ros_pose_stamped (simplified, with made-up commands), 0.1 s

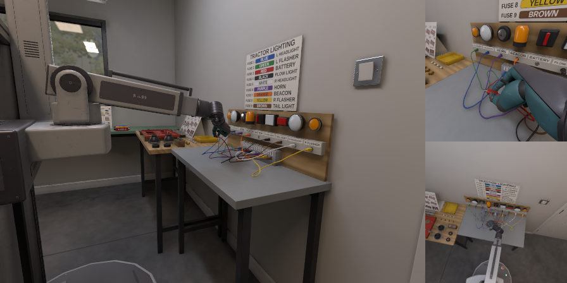R 676 62 915, 2 64 -77, 99 9 10, 0, tips 17 43 120, 16 63 122, 7 32 70, -8 29 64, -17 31 57. Base. Camera 20 -864 1074, 56 81 -17, 83 -56 2
pose: {position: {x: 0.6756, y: 0.0617, z: 0.9155}, orientation: {x: -0.623, y: -0.705, z: -0.260, w: 0.216}}
gripper: {position: 0.0000}
thumb: {thumb_x: 0.0174, thumb_y: 0.0426, thumb_z: 0.1200}
index: {index_x: 0.0156, index_y: 0.0628, index_z: 0.1222}
middle: {middle_x: 0.0070, middle_y: 0.0325, middle_z: 0.0701}
ring: {ring_x: -0.0082, ring_y: 0.0287, ring_z: 0.0641}
little: {little_x: -0.0173, little_y: 0.0309, little_z: 0.0566}
base: {forward: 0.0000, left: 0.0000, turn_left: 0.000}

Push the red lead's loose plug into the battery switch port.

pose: {position: {x: 0.6899, y: 0.0481, z: 0.9183}, orientation: {x: -0.682, y: -0.646, z: -0.278, w: 0.199}}
gripper: {position: 0.0001}
thumb: {thumb_x: 0.0214, thumb_y: 0.0702, thumb_z: 0.1036}
index: {index_x: 0.0216, index_y: 0.0318, index_z: 0.1092}
middle: {middle_x: 0.0069, middle_y: 0.0325, middle_z: 0.0705}
ring: {ring_x: -0.0086, ring_y: 0.0290, ring_z: 0.0628}
little: {little_x: -0.0165, little_y: 0.0309, little_z: 0.0576}
